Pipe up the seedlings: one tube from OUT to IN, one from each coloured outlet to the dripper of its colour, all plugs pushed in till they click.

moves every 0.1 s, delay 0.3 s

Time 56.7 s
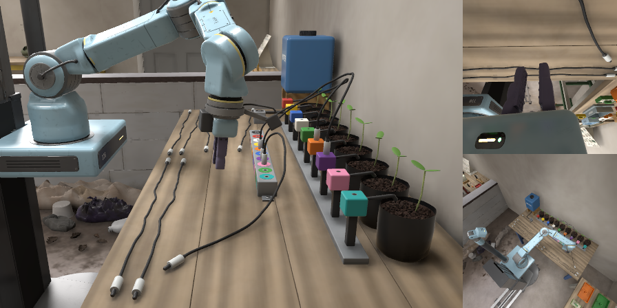C518 R493564420482598495527500404019e478502496

R484512449494477509500
R486522452495476506500
R489526461497479503500
R491524470498483501500
R495515484499490500500
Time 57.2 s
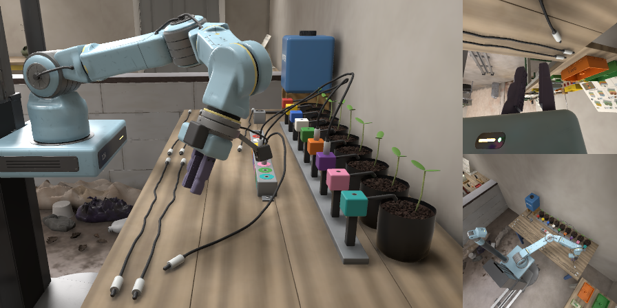C518 R485567391465590473561500421019e476516480

hold
hold
R500500500
R500501500
R501510501500498499500
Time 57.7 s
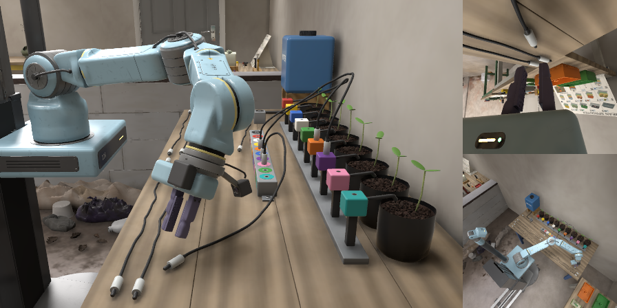C518 R482575380469588464576501435019e475520476

R503521503500496499500
R502528503500496500500
R502527501500496500500
R501518500
R500508500
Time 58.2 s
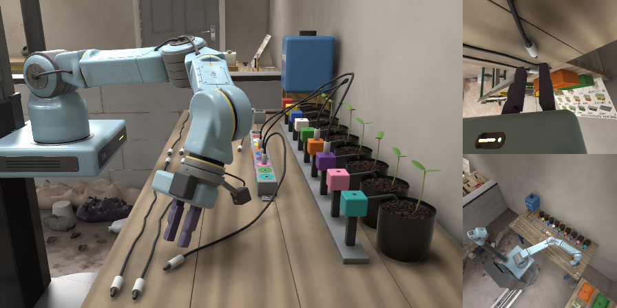C518 R482583381471588463579500438019e476524477

hold
hold
R500500500500500500481
hold
hold
hold
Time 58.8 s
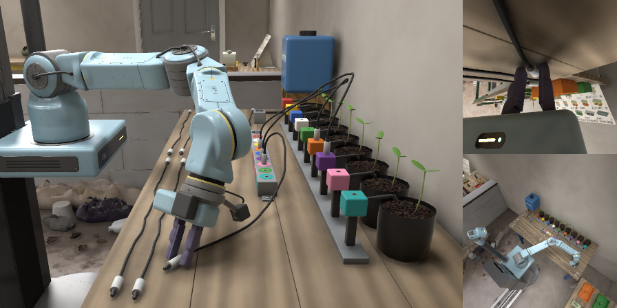C518 R483587381472588463580500440019e476527477

hold
hold
hold
hold
R500486500501501499500
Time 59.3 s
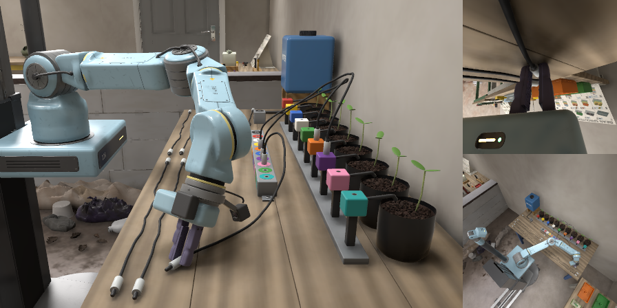C518 R482587381472588463580500440011e476527477

R501472501504503497500
R503461502510508492500
R508459502515512487500
R518460505517514483500
R528466508517514482500
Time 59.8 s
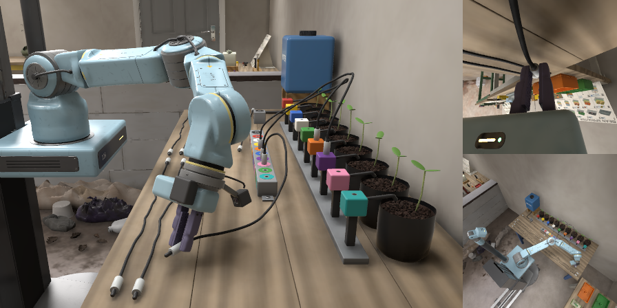C518 R483578381475592470577500436011e474518474

R536471511516514481500
R538476512515514480500
R540478513514514479500
R541479512513514478500
R542478513512514477500
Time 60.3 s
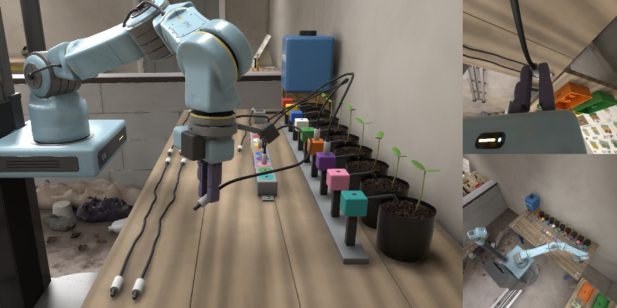C518 R496561385500600499559500420011e463505460

R541479513510514477500
R541479515509515477500
R540481518508514477500
R538484523507514476500e511479528
R534489528505514476500e513475536
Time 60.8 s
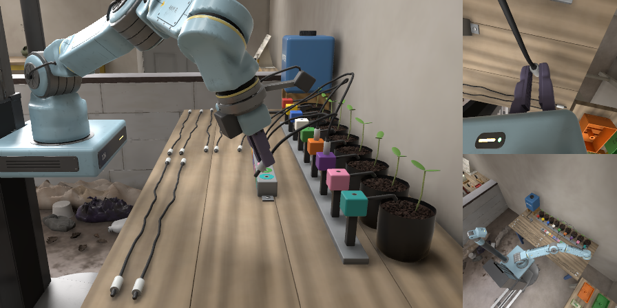C518 R519548393545588516534500406011e457497456

R526499532503514477500
R517508533502513479500
R512516529502511482500
R510520524501509485500
R506516514500506491500
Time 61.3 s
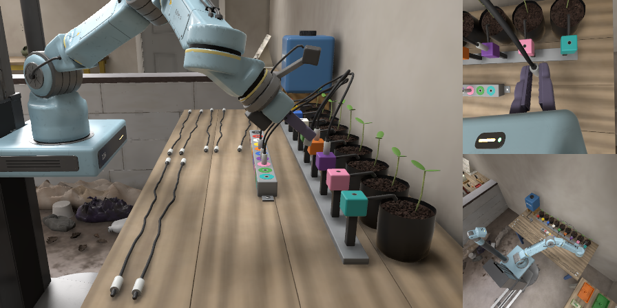C518 R535545409580560507509499400011e462485473

R502507506
R500501501500500499500
hold
R501500500
R509500500
